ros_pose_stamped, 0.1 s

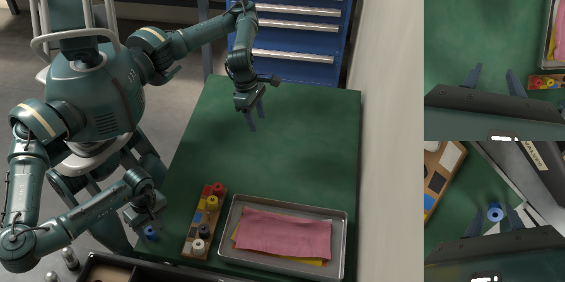R 340 -153 24, 0 0 -100, -17 -99 0, 49. L 402 269 153, 26 4 -96, 18 -98 1, 54. Base. Camera 967 -572 1076, -47 53 -70, 78 62 -6
right_pose: {position: {x: 0.3401, y: -0.1533, z: 0.0236}, orientation: {x: 0.997, y: -0.083, z: 0.001, w: 0.001}}
right_gripper: {position: 0.0490}
left_pose: {position: {x: 0.4019, y: 0.2687, z: 0.1531}, orientation: {x: -0.987, y: -0.088, z: -0.133, w: 0.009}}
left_gripper: {position: 0.0539}
base: {forward: 0.0000, left: 0.0000, turn_left: 0.000}

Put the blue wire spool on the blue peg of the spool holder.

right_pose: {position: {x: 0.3400, y: -0.1534, z: 0.0189}, orientation: {x: 0.997, y: -0.083, z: 0.001, w: 0.001}}
left_pose: {position: {x: 0.4020, y: 0.2685, z: 0.1534}, orientation: {x: -0.987, y: -0.088, z: -0.133, w: 0.009}}
base: {forward: -0.0001, left: 0.0002, turn_left: 0.000}
